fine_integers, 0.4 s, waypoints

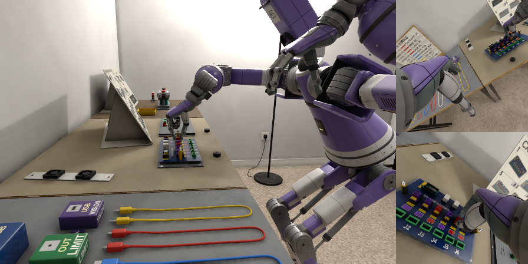R 610 19 50, 0 0 -100, 100 1 0, 2, tips 15 33 124, 16 56 126, 7 44 63, -10 42 56. L 348 367 259, 0 0 -100, -100 0 0, 96, tips 15 12 123, 21 -106 124, 4 -106 125, -13 -107 122. Base. Camera 634 942 317, -10 -96 -26, -99 10 1
60998,1912,4983,22107,22291,-73,198,1521,3313,12423,1617,5617,12570,671,4404,6319,-992,4229,5600,34823,36742,25919,22193,-22233,-34,9600,1505,1227,12299,2107,-10567,12423,392,-10636,12506,-1252,-10689,12155,0,0,0

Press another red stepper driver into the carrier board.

60993,1909,4174,22105,22291,-68,8,1921,6113,11223,2147,2896,11261,671,4504,6319,-992,4329,5600,34847,36716,25924,22192,-22233,-35,9600,1506,1201,12308,2107,-10566,12423,396,-10646,12503,-1252,-10689,12155,7,7,0
